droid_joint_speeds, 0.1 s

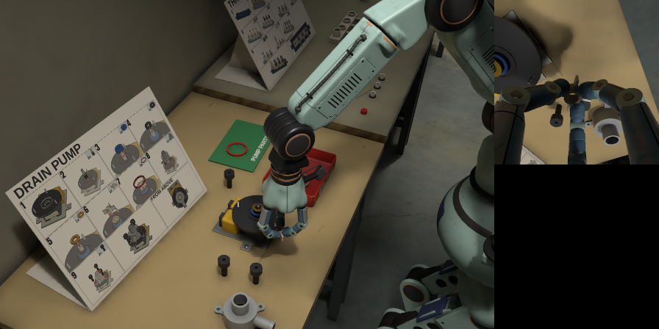R joints -51 29 101 -9 45 -71, 306 394 113, 0 1 -100, -61 79 1, 15, tips 0 -17 146, 9 6 144, -15 10 145. Torso joints 272. Base. Camera -74 1094 976, 42 -63 -65, -83 -56 1

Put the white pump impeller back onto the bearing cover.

[0.40, -0.01, -0.19, 0.08, 0.15, -0.47, 1.00, 0.000, 0.000, 0.000, 0.000, 0.000, 0.000, 0.000, 0.000, 0.000, 0.000, 0.000, 0.000, 0.00]
